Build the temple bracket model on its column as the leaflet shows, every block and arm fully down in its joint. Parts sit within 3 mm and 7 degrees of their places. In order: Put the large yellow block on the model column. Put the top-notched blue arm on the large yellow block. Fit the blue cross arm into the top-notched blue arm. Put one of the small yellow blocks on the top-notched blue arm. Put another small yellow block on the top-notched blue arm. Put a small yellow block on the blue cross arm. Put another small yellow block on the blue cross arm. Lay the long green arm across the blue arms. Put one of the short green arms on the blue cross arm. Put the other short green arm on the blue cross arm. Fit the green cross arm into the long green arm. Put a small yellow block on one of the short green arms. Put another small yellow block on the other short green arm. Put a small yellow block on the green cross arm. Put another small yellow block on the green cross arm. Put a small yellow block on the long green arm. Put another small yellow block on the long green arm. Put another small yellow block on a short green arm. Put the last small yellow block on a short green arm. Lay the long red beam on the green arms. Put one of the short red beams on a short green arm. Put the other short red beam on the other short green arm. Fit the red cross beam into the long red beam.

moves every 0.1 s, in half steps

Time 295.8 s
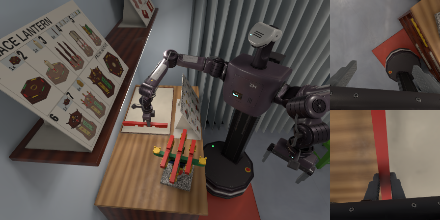C544 R465724454500600499508501600020e503638511 L602659336499600499429501570110e668593370

R528410450502506501500e509448497
R529410448503506499500e514434490
R531410447501504498500e516434488
R533412449500504500500e522432490
R533412449500504500500e528428486
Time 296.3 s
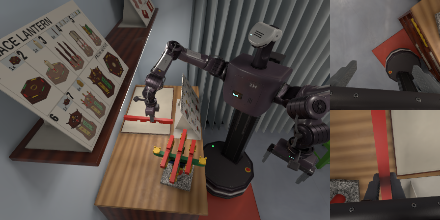C544 R473701441500600500513500599020e506621502 L602660336499600499429500570110e668593370

R534416446500506500500e531432482
R539426435500506500500e533440475
R547440425502504501500e535446467
R551460418502504501500e531458462
R555478412500504500500e522476463
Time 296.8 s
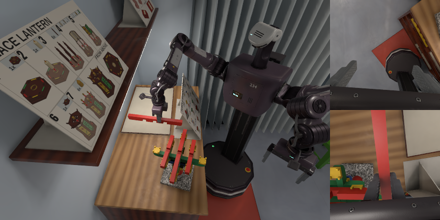C544 R487682421500600500518500598020e516605487 L602659336499600499429500570110e668593370

R558492409500506500500e516490461
R558500407500506500500e518494457
R558502407500504500500e526488456
R558502407500504500500e531490455
R558500407500506500500e531498455
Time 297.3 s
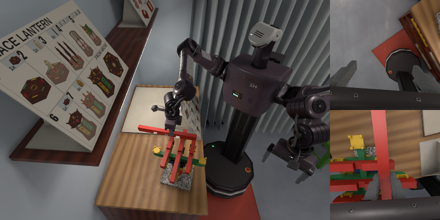C544 R504681396500600500523500597020e525603466 L602659336499600499429501570110e668593370

R558504409e530506453
R551508418500504500500e528508458
R542514427e525510468
R529518446500502500500
R518520464500502500500
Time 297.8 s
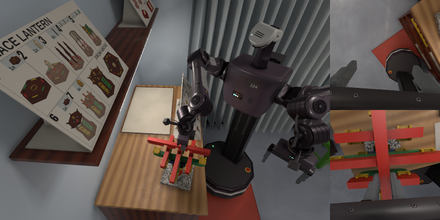C544 R517684378500600500526500597020e536609448 L602660336499600499429500570110e668593370

R509520478
R502518488
R500516492
R498512493
hold
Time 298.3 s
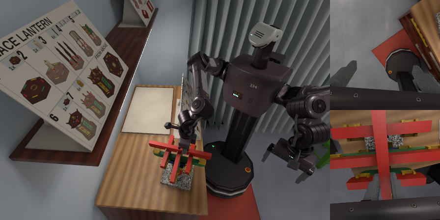C544 R518688376500600500526500596020e536612446 L602659336499600499429501570110e668593370

R497504495
hold
hold
R497510495
R498520493
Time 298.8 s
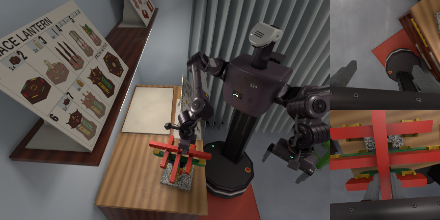C544 R518689377500600500526500597020e536612446 L602659336499600499429500570110e668593370

R498524493
R497522495
R499518496
R499516496
R497516495
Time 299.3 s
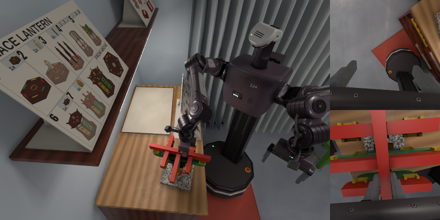C544 R518694377500600500526500596020e534614446 L602659336499600499429500570110e668593370

R497516495
R497514495
R497512495
R497508495
hold
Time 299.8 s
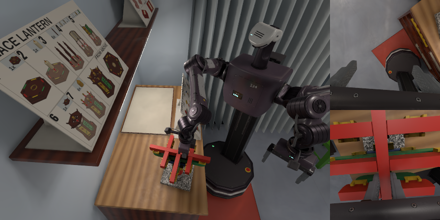C544 R518696377500600500526500597020e533615446 L602659336499600499429500570110e668593370

hold
R497504495502500501517
hold
R500502494
hold
hold
